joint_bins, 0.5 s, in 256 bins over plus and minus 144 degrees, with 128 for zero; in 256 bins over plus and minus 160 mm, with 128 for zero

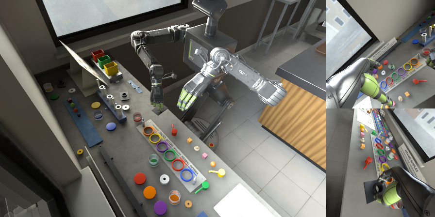R joints 91 18 -100 103 68 -49 35, 433 90 94, 0 -1 -100, 51 86 0, 28, tips 15 24 124, 24 67 125, 7 68 125, -10 40 57, -21 40 52. L joints 121 73 -83 114 89 -92 40, 422 330 349, 0 -1 -100, -100 1 0, 96, tips 15 12 123, 21 -106 124, 4 -106 125, -13 -107 122, -28 -104 102. Torso joints 458. Base. Camera 868 788 962, -38 -57 -73, -84 55 1

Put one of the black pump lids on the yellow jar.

131 145 127 135 137 130 115 34 128 128 128 128 128 128 128 128 128 128 129 127 128 129 127 128 128 128 128 128 128 128 255 128 128 128 128 128 128 128 128 128 128 128 128 128 128 128 126 128 128 128
